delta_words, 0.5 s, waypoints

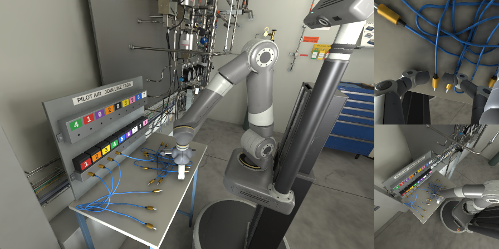R 3 612 680, 0 98 17, -5 -17 98, 24, tips 0 -26 158, 30 124 157, 0 21 160, -30 125 157. Camera 1353, 3 45 89, 100 -6 0

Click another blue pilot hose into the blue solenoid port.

R down 6 tipaway 0 close 14t500506499i500500500m500491500r500500500
